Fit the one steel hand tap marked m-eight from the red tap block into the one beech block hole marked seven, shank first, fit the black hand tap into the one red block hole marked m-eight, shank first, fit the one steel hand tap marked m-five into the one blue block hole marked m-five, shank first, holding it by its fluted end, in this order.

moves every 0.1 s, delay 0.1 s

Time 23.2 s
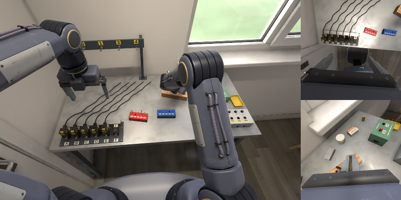C552 R554666403550571549570500429007e536564325 L451607337500600500600500508110e429534263

hold
R500500499
R500503499
R500507499
R500510499
R500510499
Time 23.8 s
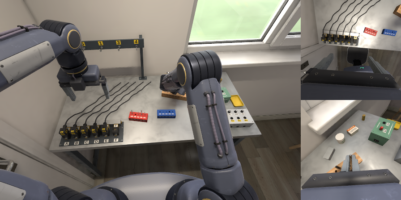C552 R554668403550571549570500429007e535565325 L451607337500600500600500508110e429534263

R500507499
R500504499500500500511
hold
hold
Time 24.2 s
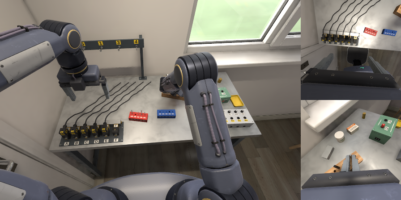C552 R554670403550571550570500429007e534567327 L451607337500600500600500508110e429534263

hold
hold
hold
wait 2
R501491500500500500512
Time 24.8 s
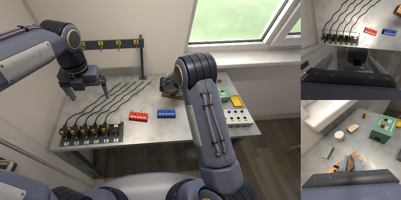C552 R553671403550571549570500429018e534567327 L451607337500600500600500508110e429534263

R500484500499500501500
R498484499496501505500
R497488499491502509500
R496491500488502512500
